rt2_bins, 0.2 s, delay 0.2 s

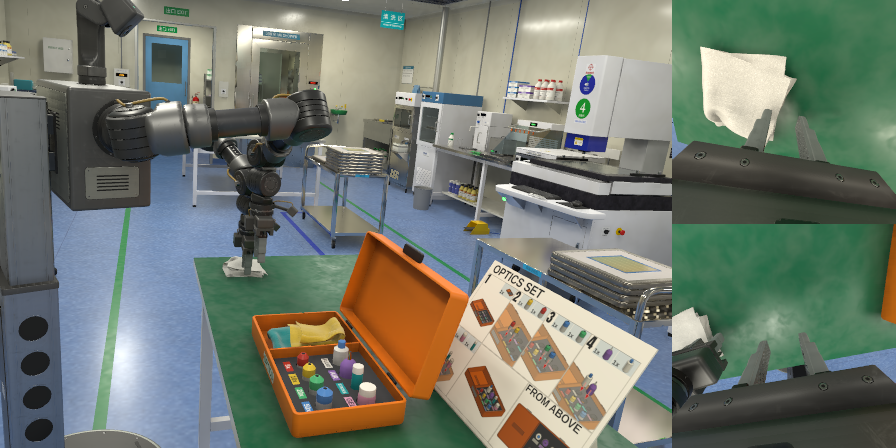R 435 -180 131, 0 0 -100, -32 -95 0, 41. L 486 -17 37, 5 15 -99, -31 -94 -16, 35. Base. Camera -307 -1439 607, 60 76 -25, 79 -60 9

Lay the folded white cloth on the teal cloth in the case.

0 128 128 128 128 128 128 160 133 143 145 120 131 128 175 128 128 128
